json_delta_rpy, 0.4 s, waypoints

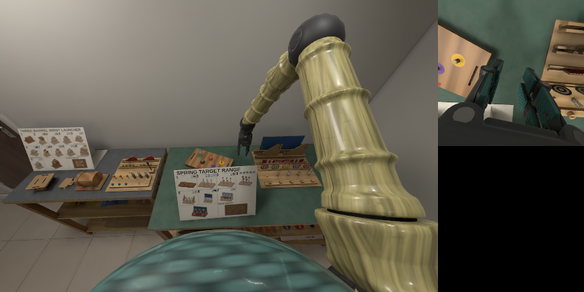R 782 -218 941, 1 0 -100, -24 -97 0, 37. Base. Camera 131 -7 1665, 70 -5 -71, -8 -100 0

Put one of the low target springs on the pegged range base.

{"arm": {"position": {"x": -58.0, "y": -142.2, "z": -13.9}, "rotation": {"roll": -0.1, "pitch": 0.0, "yaw": 6.1}}, "base": {"forward": -0.1, "left": 0.0, "turn_left": 0.0}}
